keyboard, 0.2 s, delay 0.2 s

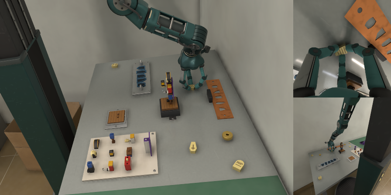R 106 603 897, 1 100 0, 17 0 -99, 20, tips 0 -18 152, 16 9 152, -16 9 152. Base. Camera 622, -7 58 81, 99 12 0

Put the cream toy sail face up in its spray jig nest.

> r7 w3 x16
